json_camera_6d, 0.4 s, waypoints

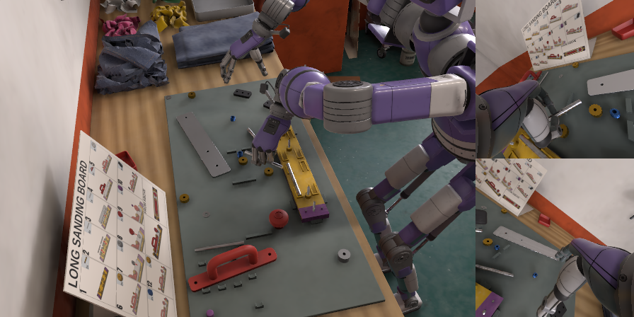R 23 -248 1336, 6 71 70, -98 18 -9, 96, tips 15 -12 123, 21 106 124, 4 106 125, -13 107 122. L 71 11 1210, 2 75 66, 56 -56 61, 0, tips 18 -35 106, 19 -55 108, 6 -45 62, -11 -43 56. Base. Camera 915, -7 -71 -70
{"right": {"position": [0.023, -0.248, 1.336], "rotation": [0.188, 0.680, -0.708, -0.980, 0.177, -0.091], "gripper": 0.096, "thumb": [0.015, -0.012, 0.123], "index": [0.021, 0.106, 0.124], "middle": [0.004, 0.106, 0.125], "ring": [-0.013, 0.107, 0.122]}, "left": {"position": [0.071, 0.011, 1.210], "rotation": [-0.828, -0.356, 0.432, 0.560, -0.557, 0.614], "gripper": 0.000, "thumb": [0.018, -0.035, 0.106], "index": [0.019, -0.055, 0.108], "middle": [0.006, -0.045, 0.062], "ring": [-0.011, -0.043, 0.056]}, "base": [0.000, 0.000, 0.000]}

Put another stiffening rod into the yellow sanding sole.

{"right": {"position": [0.023, -0.248, 1.336], "rotation": [0.188, 0.680, -0.708, -0.980, 0.177, -0.091], "gripper": 0.096, "thumb": [0.015, -0.012, 0.123], "index": [0.021, 0.106, 0.124], "middle": [0.004, 0.106, 0.125], "ring": [-0.013, 0.107, 0.122]}, "left": {"position": [0.100, -0.040, 1.242], "rotation": [-0.508, -0.595, 0.623, 0.862, -0.349, 0.369], "gripper": 0.000, "thumb": [0.018, -0.039, 0.104], "index": [0.020, -0.050, 0.105], "middle": [0.006, -0.045, 0.062], "ring": [-0.011, -0.043, 0.056]}, "base": [0.000, 0.000, 0.000]}
